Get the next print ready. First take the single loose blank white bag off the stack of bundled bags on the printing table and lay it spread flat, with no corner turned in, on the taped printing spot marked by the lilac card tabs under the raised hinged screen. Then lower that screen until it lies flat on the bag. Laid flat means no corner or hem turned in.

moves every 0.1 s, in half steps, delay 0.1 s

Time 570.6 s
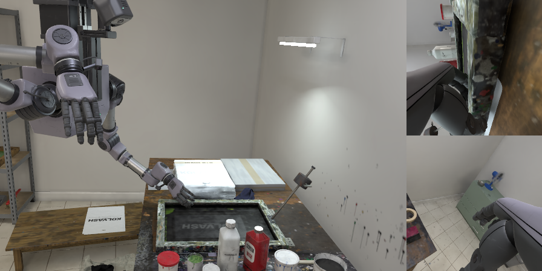C515 R437549442504600499556497417096t515488623i526605624m505606625r484606622l460602603e337511452 L493690632580560505489506599046t515482624i523421625m505420625r487427622l466426610e384627668

Li500502500m500502500
Lt500502500i500501500m500501500r500497500l499497500
L500488500499500502500t500504500i500498500m500499500r500496500l499496500
L500468500497500503500t500501500i500500501m500501500r500499500l500498500
L501444504t500504500i500497500m500498500r500496500l499497500
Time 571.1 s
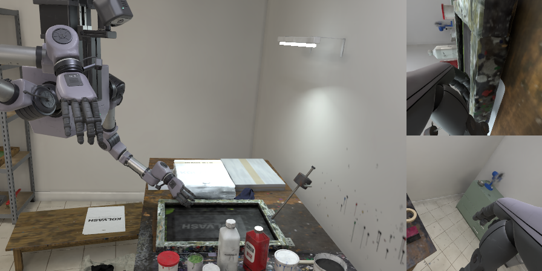C515 R437549442504600499556497417096t515488623i526605624m505606625r484606622l460602603e337511452 L493686632579561504489507599049t515485624i523421625m505421625r486421622l465421610e384626670

L503426505t500501500i500499500r500498500l499497500
L513414511t500504500i500496500m500496500r500496500l499496500
L526410523t500501500i500499500m500498500r500499500l499497500
L534418531t500503500i500497500m500497500r500497500
L534434533t500501500i500499500m500499500r500499500l500498500
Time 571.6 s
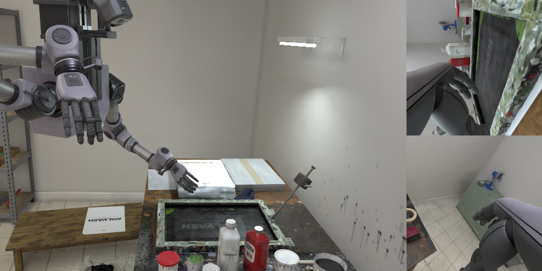C515 R437549442505600499556497417096t515488623i526605624m505606625r484606622l460602603e337511452 L497666636579561504489507599056t515488624i524418625m505417625r486418622l464416610e389613688

L529454526t500503500i500497500m500497500r500497500
L521468520t500506500i501494500m500495500r499494500l500498500
L515480511t500509500i501491500m500492500r499491500l499496499
Lt500511500i501490500m500490500r499490500l498493498
L502498500t500512500i501489500m500489500r499490500l498490496
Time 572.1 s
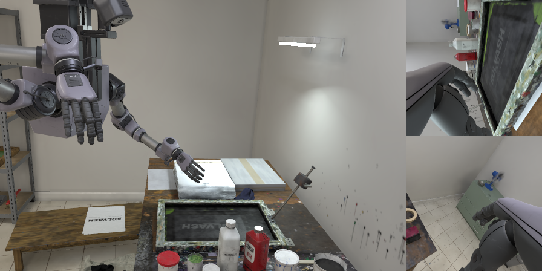C515 R437549442505600499556497417096t515488623i526605624m505606625r484606622l460602603e337511452 L502659640579561504489507599074t515497624i525408625m505409625r485408622l463410609e395606696

Lt500512500i501493501m500489500r499489500l498490496
Lt500511499i501492500m500489500r499489500l498492496
Li501493499l498493496
hold
hold
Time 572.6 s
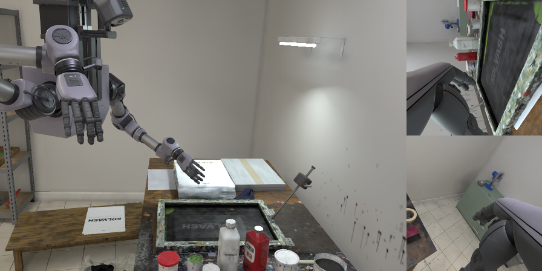C515 R437549442504600499556497417096t515488623i526605624m505606625r484606622l460602603e337511452 L502659640579561504489507599096t515512623i526395625m505394625r484394622l461401605e395606696

hold
hold
hold
hold
hold
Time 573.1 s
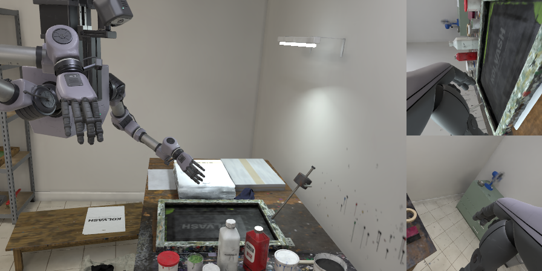C515 R437549442504600499556497417096t515488623i526605624m505606625r484606622l460602603e337511452 L502659640579561504489507599096t515512623i526396625m505394625r484394622l461401605e395606696

hold
hold
hold
hold
hold
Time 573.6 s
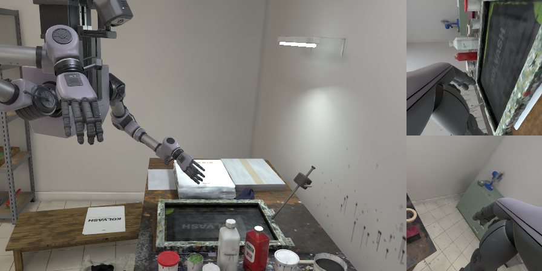C515 R437549442504600499556497417096t515488623i526605624m505606625r484606622l460602603e337511452 L502659640579561504489507599096t515512623i526396625m505394625r484394622l461401605e395606696

done
